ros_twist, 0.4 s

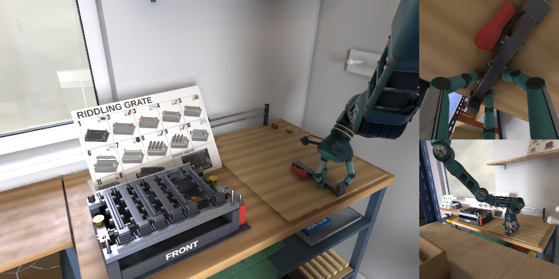R 449 -169 25, 0 0 -100, 31 -95 0, 53, tips 0 -34 152, 31 18 153, -29 17 152. Base. Camera -205 324 562, 87 -15 -46, -18 -98 -1

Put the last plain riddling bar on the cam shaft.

twist: {linear: {x: 0.012, y: 0.004, z: 0.042}, angular: {x: 0.00, y: 0.00, z: 0.00}}
gripper: {position: 0.053}
thumb: {thumb_x: 0.000, thumb_y: 0.000, thumb_z: 0.000}
index: {index_x: 0.000, index_y: 0.000, index_z: 0.000}
middle: {middle_x: 0.000, middle_y: 0.000, middle_z: 0.000}
cmd_vel: {linear: {x: 0.000, y: 0.000}, angular: {z: 0.000}}
